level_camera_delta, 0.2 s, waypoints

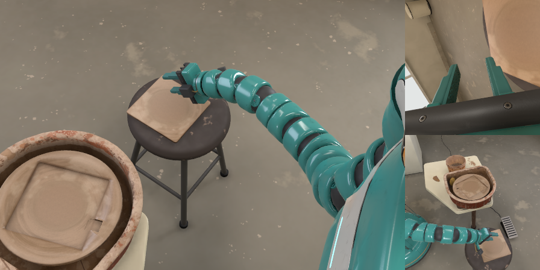R -14 1122 935, -68 57 46, 48 82 -32, 40. Camera 1695, 6 83 56, 100 -7 0

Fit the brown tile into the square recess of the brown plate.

R499536499500499499500
